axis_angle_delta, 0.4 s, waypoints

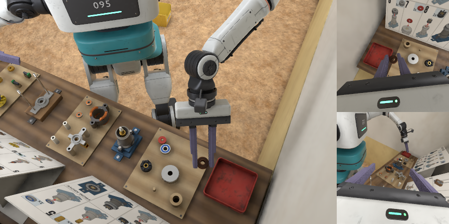R 304 -284 224, 20 91 -36, 98 -17 11, 128. L 584 210 100, 57 -6 -82, -10 -99 0, 31. Camera 842 119 788, -53 3 -85, 14 99 -6

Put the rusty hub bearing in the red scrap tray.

right position: 0.0 0.0 0.0
left position: 4.3 6.9 -4.2; rotation: 0.01 -0.16 0.99 9.5; gripper: 0.0
